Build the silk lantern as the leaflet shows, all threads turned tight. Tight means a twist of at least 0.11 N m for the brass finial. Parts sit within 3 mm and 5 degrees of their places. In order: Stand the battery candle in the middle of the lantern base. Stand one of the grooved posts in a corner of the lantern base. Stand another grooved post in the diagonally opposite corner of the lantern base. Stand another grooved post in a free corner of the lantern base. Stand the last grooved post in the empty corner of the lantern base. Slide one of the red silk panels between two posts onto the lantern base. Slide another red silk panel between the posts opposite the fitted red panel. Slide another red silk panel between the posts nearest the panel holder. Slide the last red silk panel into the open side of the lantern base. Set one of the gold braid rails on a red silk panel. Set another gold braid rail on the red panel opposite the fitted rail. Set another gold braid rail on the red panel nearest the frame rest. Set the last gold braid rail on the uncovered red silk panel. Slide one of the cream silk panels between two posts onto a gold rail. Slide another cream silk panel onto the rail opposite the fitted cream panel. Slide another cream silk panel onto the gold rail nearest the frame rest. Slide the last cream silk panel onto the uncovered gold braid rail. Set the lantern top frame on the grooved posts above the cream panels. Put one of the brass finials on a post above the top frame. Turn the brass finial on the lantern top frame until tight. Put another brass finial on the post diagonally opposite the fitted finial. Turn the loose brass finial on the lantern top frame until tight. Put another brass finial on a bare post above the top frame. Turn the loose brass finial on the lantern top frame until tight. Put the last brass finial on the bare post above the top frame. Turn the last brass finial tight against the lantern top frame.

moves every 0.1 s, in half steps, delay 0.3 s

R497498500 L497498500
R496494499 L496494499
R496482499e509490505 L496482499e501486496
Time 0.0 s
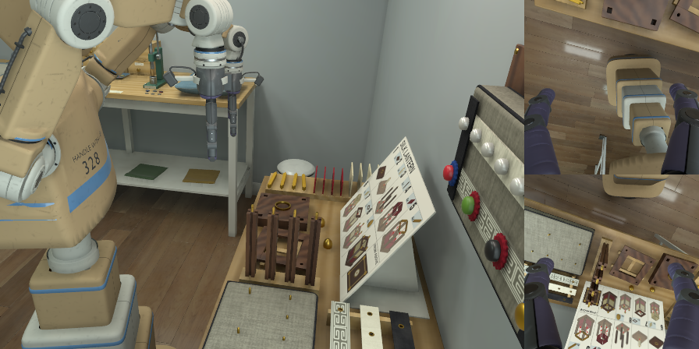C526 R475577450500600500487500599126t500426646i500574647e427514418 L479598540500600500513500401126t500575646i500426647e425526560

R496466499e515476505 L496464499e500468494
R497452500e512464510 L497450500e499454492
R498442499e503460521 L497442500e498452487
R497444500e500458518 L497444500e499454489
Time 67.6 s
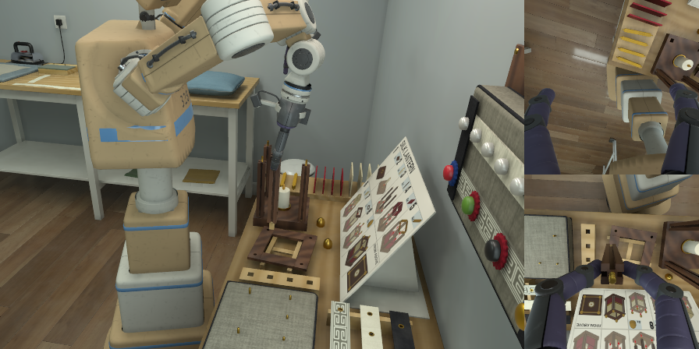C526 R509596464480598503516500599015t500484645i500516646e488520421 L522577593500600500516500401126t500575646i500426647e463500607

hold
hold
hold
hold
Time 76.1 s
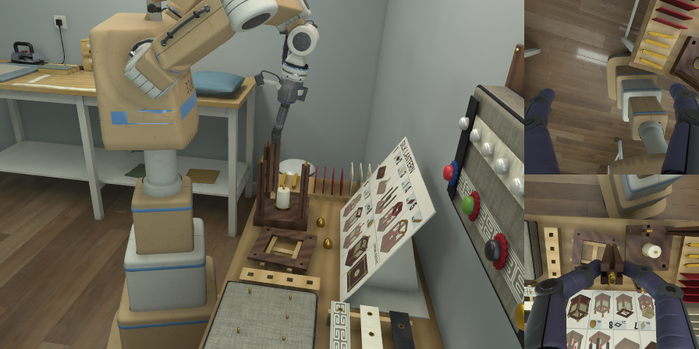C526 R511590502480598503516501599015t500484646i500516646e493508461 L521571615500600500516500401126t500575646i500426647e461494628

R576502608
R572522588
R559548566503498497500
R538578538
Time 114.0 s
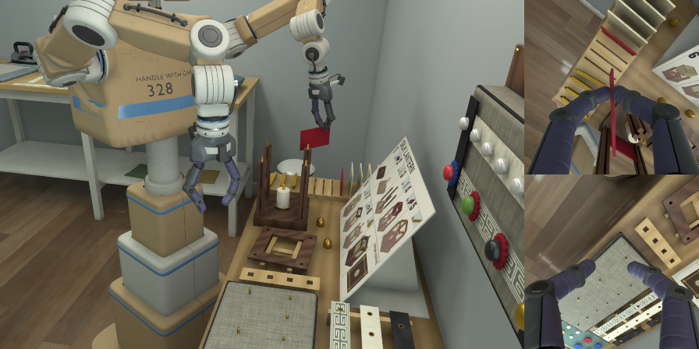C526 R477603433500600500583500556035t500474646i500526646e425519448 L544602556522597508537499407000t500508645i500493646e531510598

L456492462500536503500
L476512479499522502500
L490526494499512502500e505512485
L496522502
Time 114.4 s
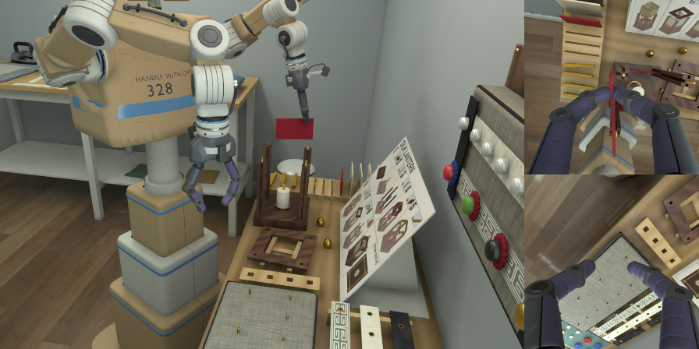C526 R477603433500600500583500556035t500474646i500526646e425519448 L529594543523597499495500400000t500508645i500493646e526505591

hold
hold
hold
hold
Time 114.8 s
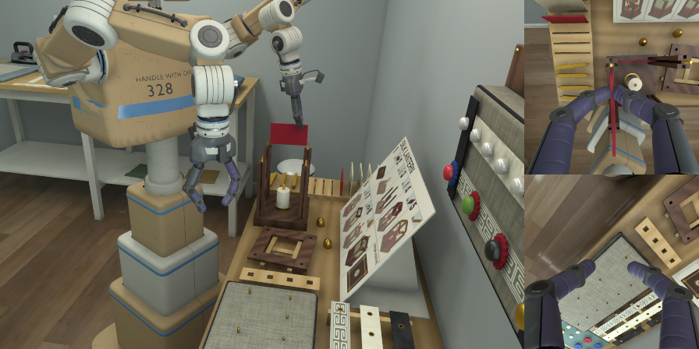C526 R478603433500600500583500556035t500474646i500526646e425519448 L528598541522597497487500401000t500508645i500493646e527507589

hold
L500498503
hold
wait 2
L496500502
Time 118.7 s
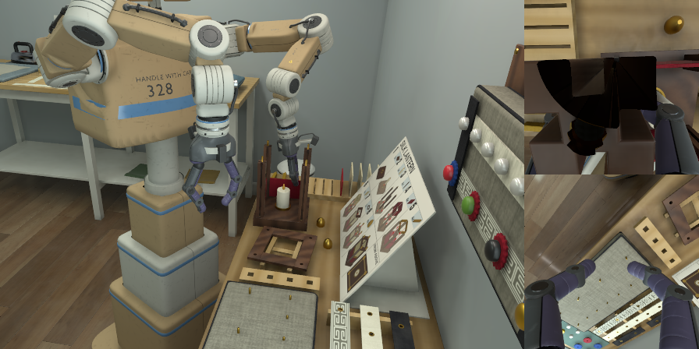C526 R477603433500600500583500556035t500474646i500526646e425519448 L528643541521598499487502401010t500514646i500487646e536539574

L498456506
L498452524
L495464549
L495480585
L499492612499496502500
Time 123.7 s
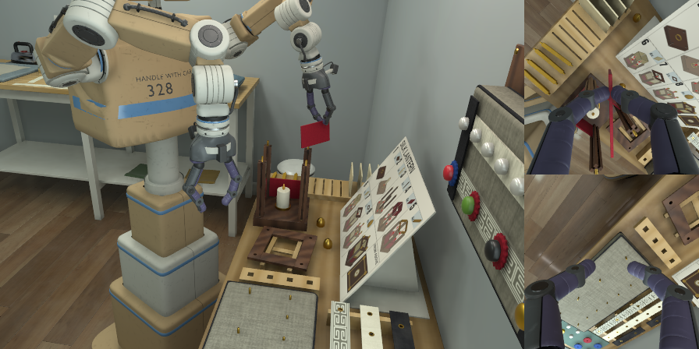C526 R477603433500600500583500556035t500474646i500526646e425519448 L540592533527596500550486414000t500507645i500492646e524505584

L445514429513560503500
L464534456510546501500
L484544481504530501500
L494544498503518500500
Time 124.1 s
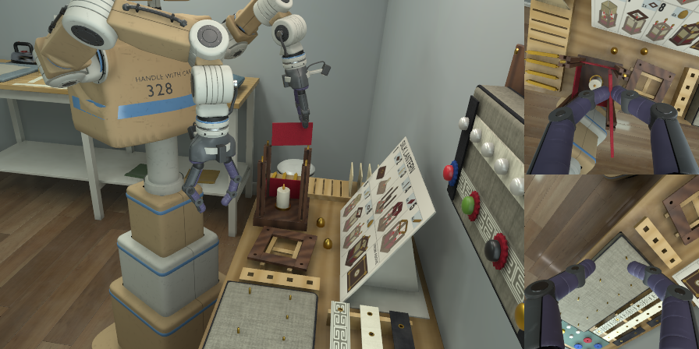C526 R477603432500600500583500556035t500474646i500526646e425519448 L525590514523597498502498400000t500507645i500492646e512503568

L500528506
Lt500488494i500519490
hold
hold
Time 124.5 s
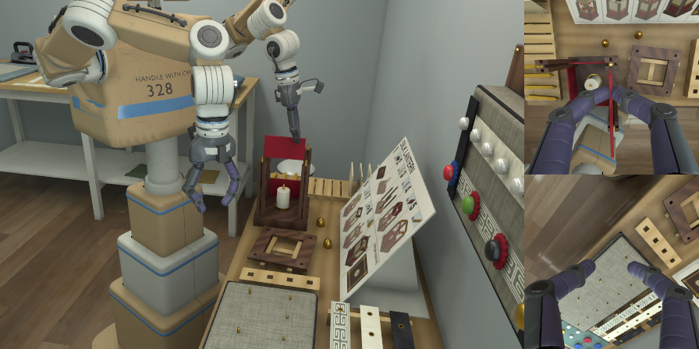C526 R477603433500600500583500556035t500474646i500526646e425519448 L523598511522597498487501401000t500507645i500492646e512507563

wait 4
L499498504
hold
hold
hold
L500500503496500502500
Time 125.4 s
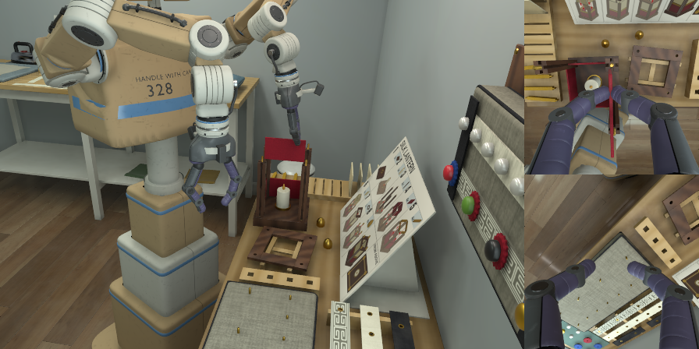C526 R477603433500600500583500556035t500474646i500526646e425519448 L524598511522597498487501401000t500507645i500492646e512507563

L500504503490498502500
L500506503490498502500
L497506503
L497506503
L497506503
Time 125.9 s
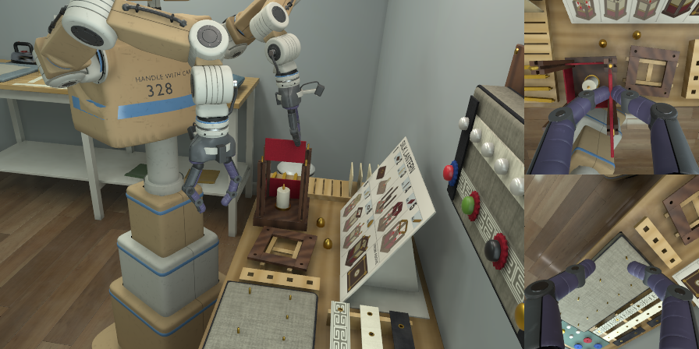C526 R477603433500600500583500556035t500474646i500526646e425519448 L524599511521598494488496401000t500507645i500492646e515508565

L499506502
L499506502
L499506504
L499502504
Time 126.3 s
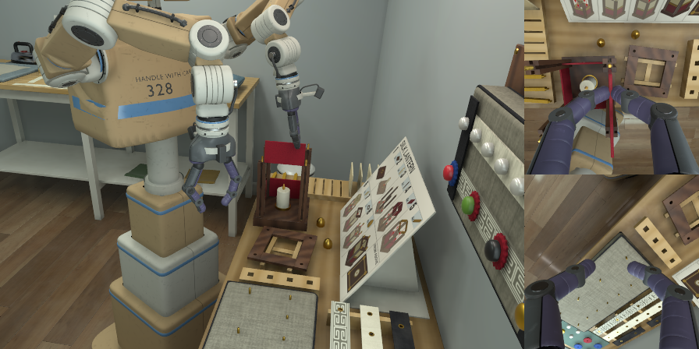C526 R477603432500600500583500556035t500474646i500526646e425519448 L524601511521598494488496401000t500507645i500492646e515509565

hold
hold
hold
hold
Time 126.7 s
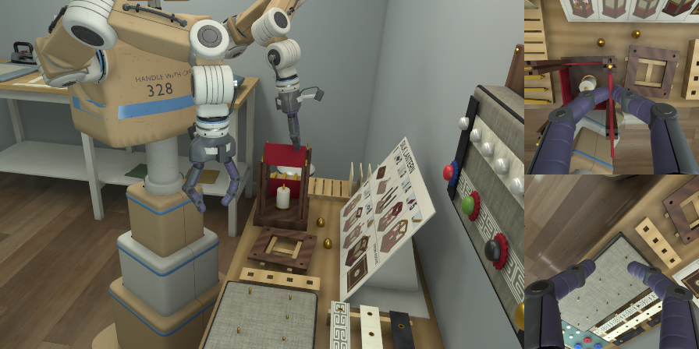C526 R477603433500600500583500556035t500474646i500526646e425519448 L524602511521598494488496401000t500507645i500492646e516510565

L497522503
L497550503
L499576502
L499590502
L497594503
L499594504
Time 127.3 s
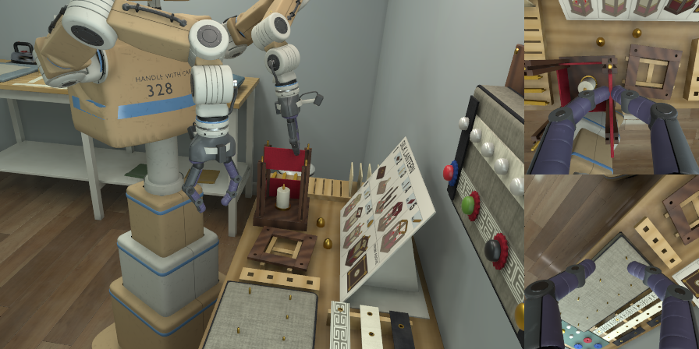C526 R477603433500600500583500556035t500474646i500526646e425519448 L524609511521598494488496401000t500507645i500492646e518515562

L499592504
L497588503
L497568503e513566490
L497546503t500491496i500515493e511556493
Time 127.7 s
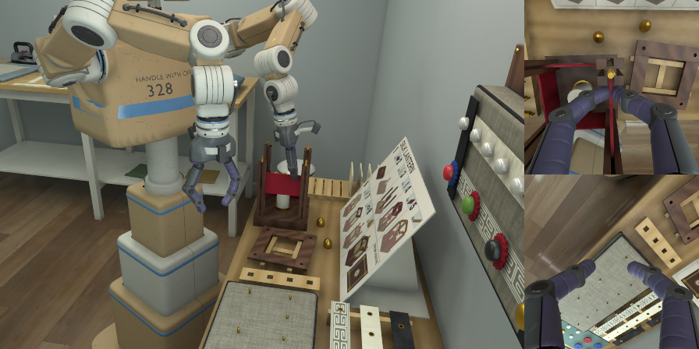C526 R477603432500600500583500556035t500474646i500526646e425519448 L524629511521598494488496401000t500507645i500492646e520529556

L499520504t500497499i500505498e504530495
L499506504t500501500i500499500
Lt500503500i500497500
Lt500504500i500496500
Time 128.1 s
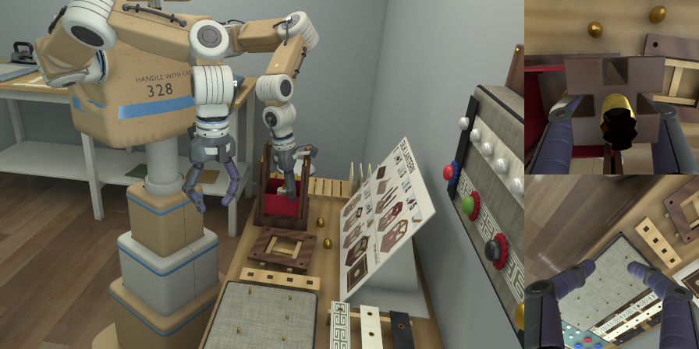C526 R477603432500600500583500556035t500474646i500526646e425519448 L523642511521598494488496401000t500507645i500492646e522539555

hold
Lt500503500i500498500
Lt500502500
Lt500502500
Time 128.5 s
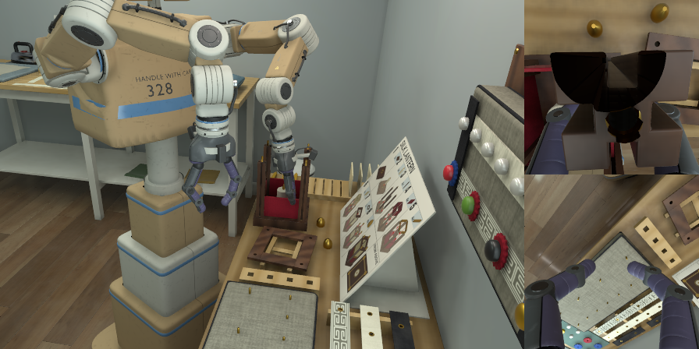C526 R477603433500600500583500556035t500474646i500526646e425519448 L523643511521598494488496401006t500510646i500488647e522539555

hold
hold
hold
hold
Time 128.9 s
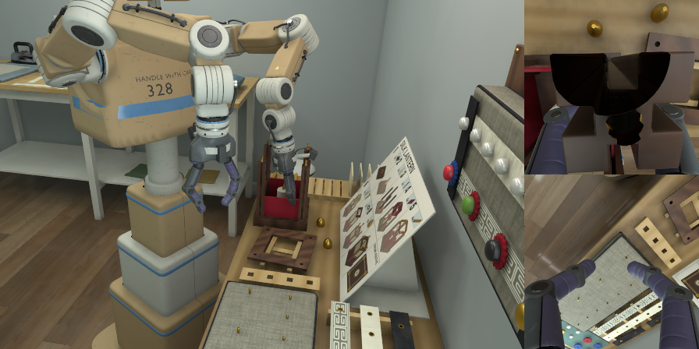C526 R477603433500600500583500556035t500474646i500526646e425519448 L523643511521598494488496401010t500513646i500487647e522539555

hold
hold
hold
hold
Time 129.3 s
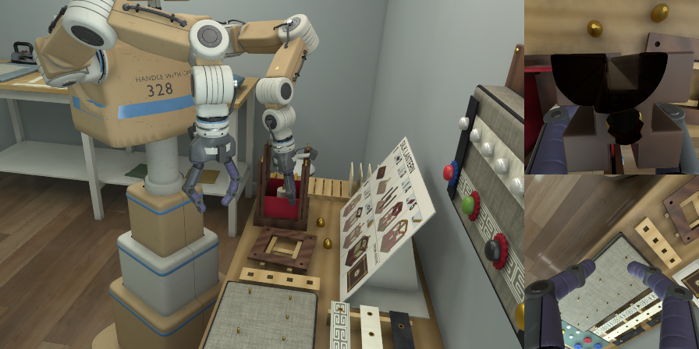C526 R477603433500600500583500556035t500474646i500526646e425519448 L523643511521598494488496401010t500513646i500487647e522539555

L499492502
L499468502
L498440506t500505500i500496500
L495432525
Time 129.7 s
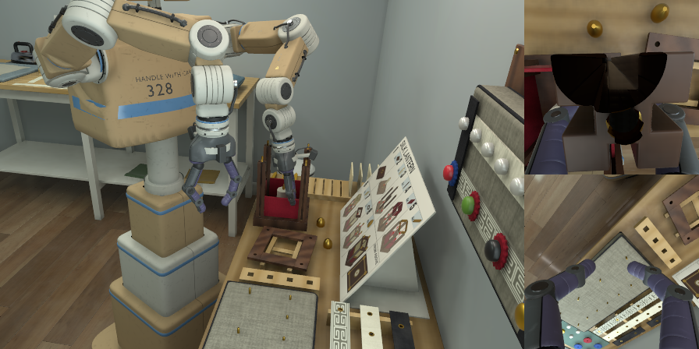C526 R477603433500600500583500556035t500474646i500526646e425519448 L523643511521598494488496401010t500513646i500487647e522539555

L491436548i500496500
L484456584500498500500t500501500
L476472617502490501500
L471490636502458504500e530480557
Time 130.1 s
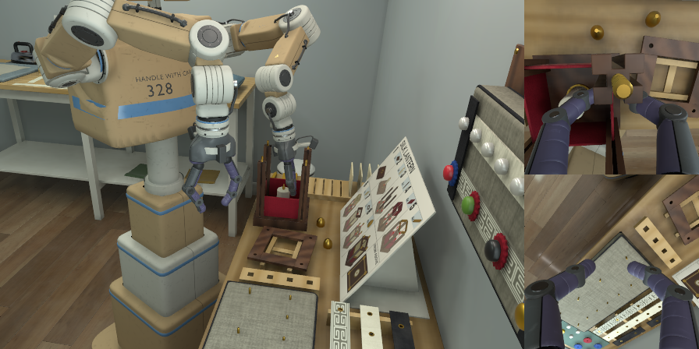C526 R477603432500600500583500556035t500474646i500526646e425519448 L523632514521597493488496401017t500518646i500484647e524529560

L473500640503424508500e528492550
L473512640502404510500e532508551
L474522635501400511500e536524557
L475542631499398510500e540540561
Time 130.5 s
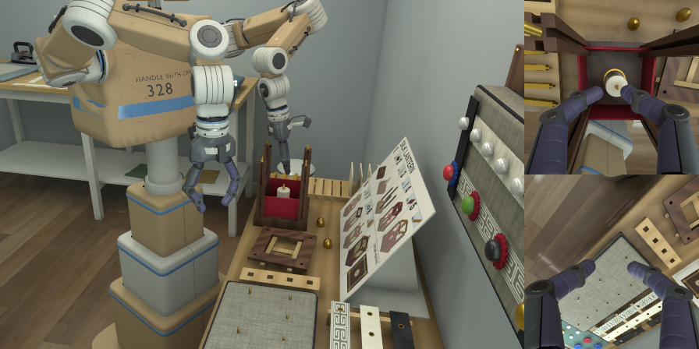C526 R477603433500600500583500556035t500474646i500526646e425519448 L518627537521598497507495400019t500518646i500482647e530524572

L477558620499400510500e547568572
L480576591498408509500e544596569
L486586559496420507500e533614565
L494574529497444503500e519592545
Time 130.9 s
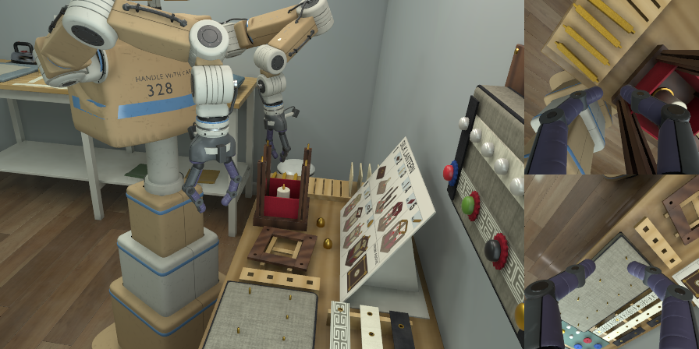C526 R477603433500600500583500556035t500474646i500526646e425519448 L513634564511599507570497429019t500518646i500482647e539532585

L497554510499466502500
L497528500500484500500
hold
L497498500
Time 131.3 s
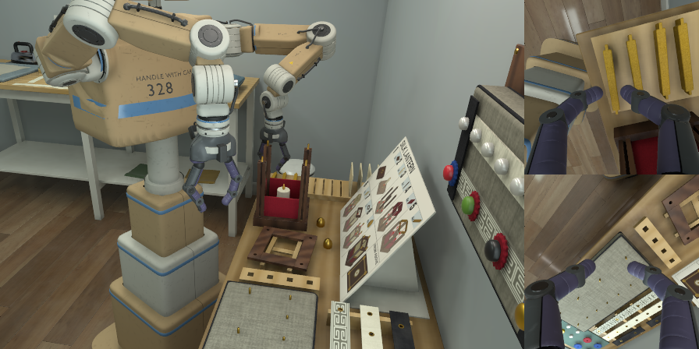C526 R478603433500600500583500556035t500474646i500526646e425519448 L511650575503600509596500471019t500518646i500482647e543551595

hold
hold
hold
L497496497
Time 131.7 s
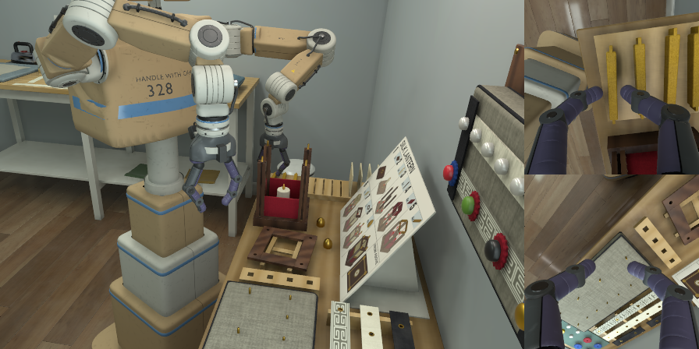C526 R477603433500600500583500556035t500474646i500526646e425519448 L511653575502600509597500476019t500518646i500482647e543552595

L495496496
hold
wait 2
L500504503497500500500
L502510504e502518520
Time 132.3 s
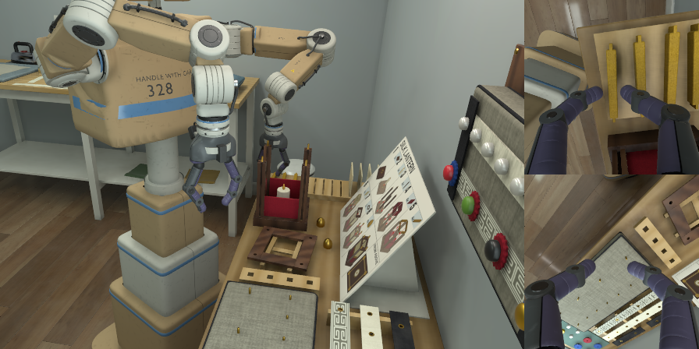C526 R477603433500600500583500556035t500474646i500526646e425519448 L511652574502600509597500476019t500518646i500482647e543552594

L500516503e501528517
L499518502t500496500i500505500e499528510
L497516500e497522503
L497510500t500496500i500505500
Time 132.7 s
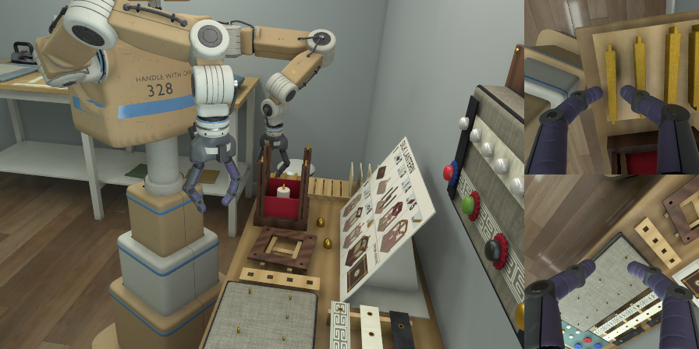C526 R477603433500600500583500556035t500474646i500526646e425519448 L511654575502600508597500476019t500518646i500482647e544555597

Lt500496500i500506500
Lt500496500i500505500
Lt500499500i500504499
Lt500494497i500510495
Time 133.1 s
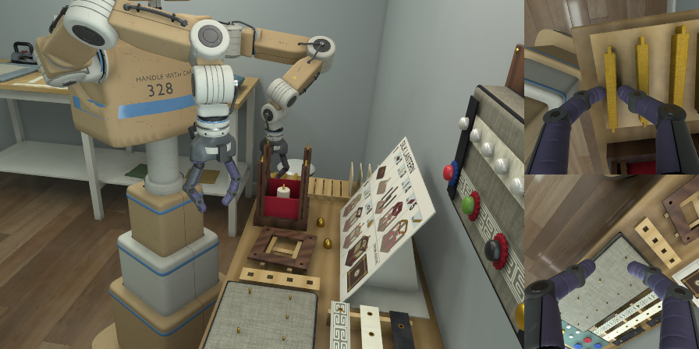C526 R478603433500600500583500556035t500474646i500526646e425519448 L511657575502600508597500476011t500514646i500487647e543558597

L497494500t500489495i500517491
L499468502t500487494i500519491
L498436499t500487494
L504400493500498500500
L509380484502496501500
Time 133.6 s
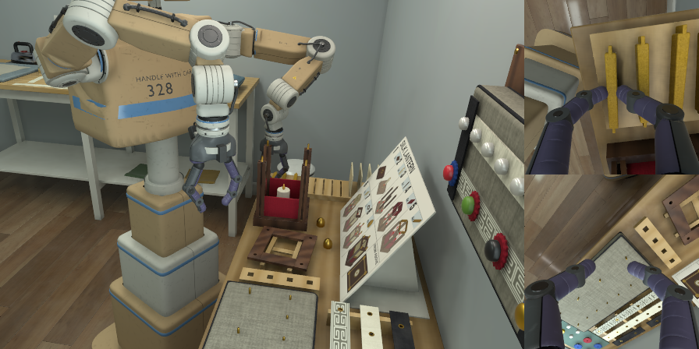C526 R478603433500600500583500556035t500474646i500526646e425519448 L511657575502600508597500476007t500513646i500489646e544557598

L520380467502494501500e486386507
L534390448e477388496
L548404425501496498500
L551422409500494500500
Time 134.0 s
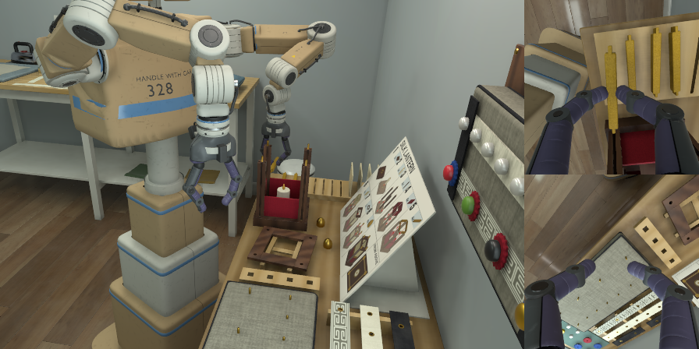C526 R477603433500600500583500556035t500474646i500526646e425519448 L513636572501600507597500477007t500512645i500489646e543538600

L535432404e470446443
L508432402500496500500e460444427
L467434409501496498500e455452420
L433440419500496500500e454464421
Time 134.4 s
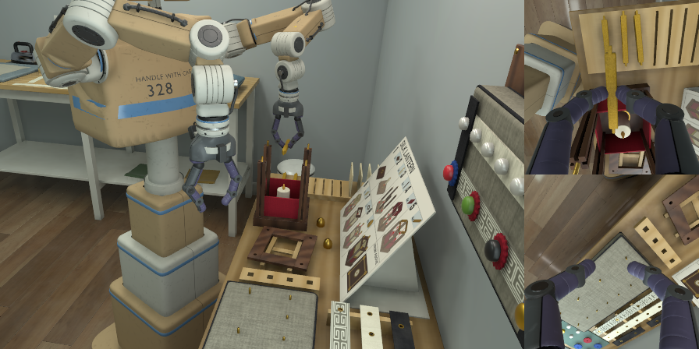C526 R477603433500600500583500556035t500474646i500526646e425519448 L523618556501600508598501481007t500512645i500489646e538523594

L418452430500496500500
L420470442498496499500
L439494458
L460516473499498502500
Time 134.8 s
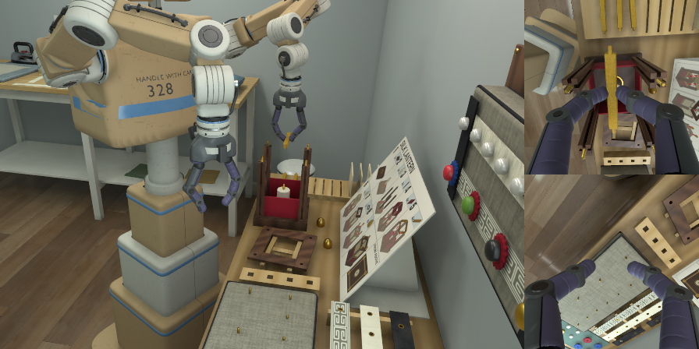C526 R477603433500600500583500556035t500474646i500526646e425519448 L515605538501600508599500484006t500512645i500489646e528514578

L479534487
L493538499499498502500
L497526503
hold
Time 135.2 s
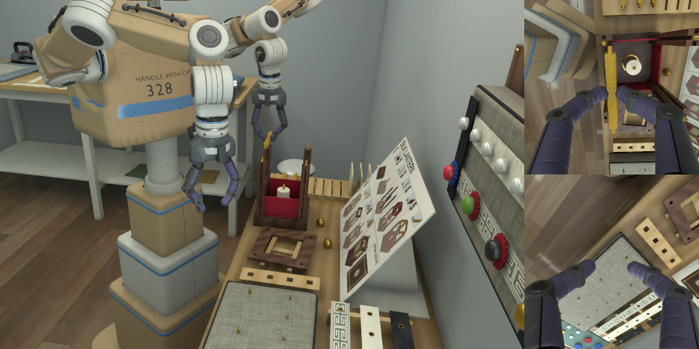C526 R477603432500600500583500556035t500474646i500526646e425519448 L504606529501600508599500486006t500512645i500489646e524516569

hold
hold
hold
L499498504
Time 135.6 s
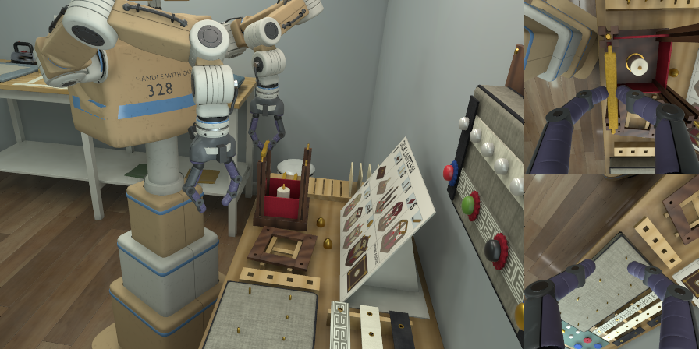C526 R477603433500600500583500556035t500474646i500526646e425519448 L503610529501600508599501486006t500512645i500489646e525518568

L500498506
L500498506
hold
hold
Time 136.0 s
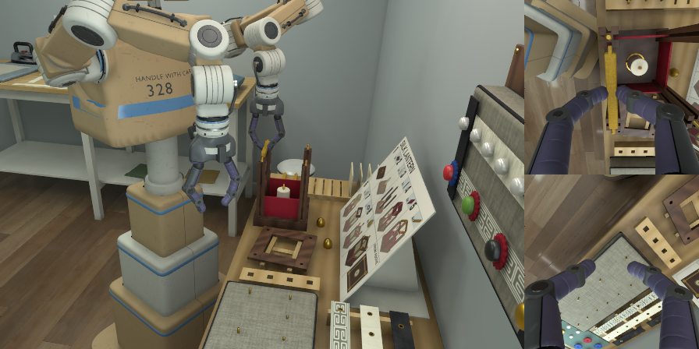C526 R477603433500600500583500556035t500474646i500526646e425519448 L503610529501600508599501486006t500512645i500489646e525518568

hold
L497500503
L497502503
L496506505499498502500
L497506503
L497506503
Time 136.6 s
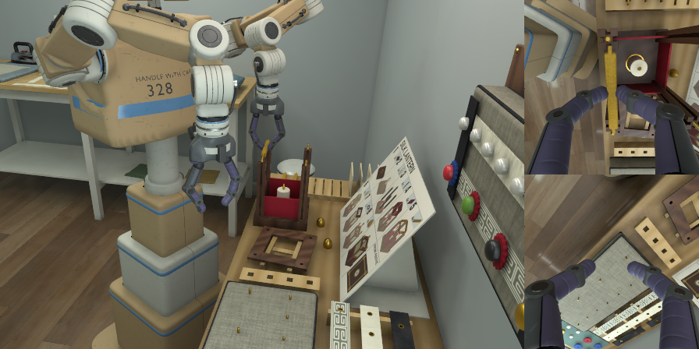C526 R477603433500600500583500556035t500474646i500526646e425519448 L503611530501600508599501486006t500512645i500489646e525519568

L499506502
L497508503
L497506503
L499504504
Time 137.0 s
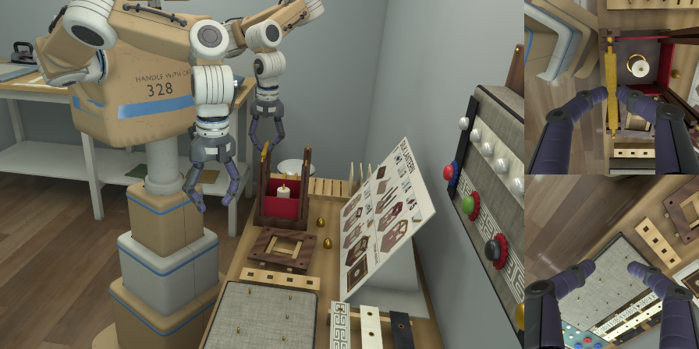C526 R477603433500600500583500556035t500474646i500526646e425519448 L503612530500600507599501487006t500512645i500489646e526520568

hold
hold
L499498502
hold
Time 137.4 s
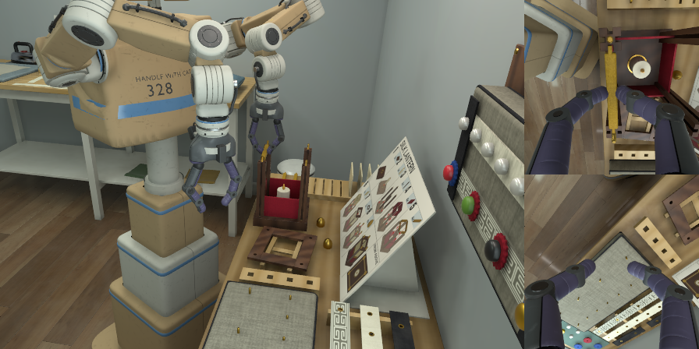C526 R477603433500600500583500556035t500474646i500526646e425519448 L503614530500600508599501487006t500512645i500489646e526521568

L499508502
L499528502
L499550502
L497566503e503542479
L497572503500502500500
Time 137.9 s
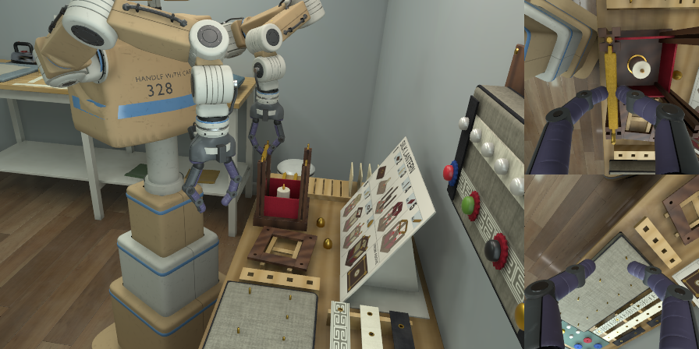C526 R477603433500600500583500556035t500474646i500526646e425519448 L503616530500600507599501487006t500512645i500489646e527523567

L497572503
L497562503500500500500
L499546502
L499526502t500494497i500510496
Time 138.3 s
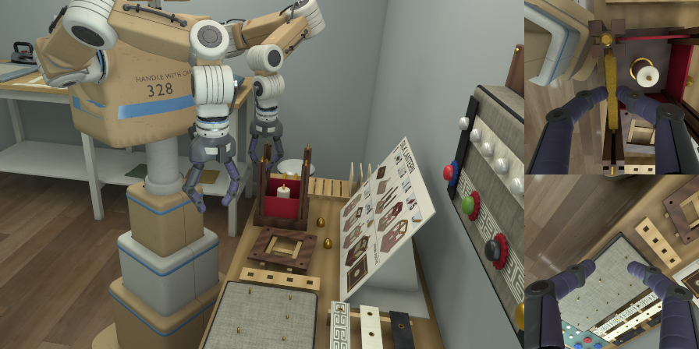C526 R477603433500600500583500556035t500474646i500526646e425519448 L503630530500600508599501486006t500512645i500489646e527532562

L497510503t500501500i500501500
Lt500502500i500498500
Lt500504500i500496500
Li500496500
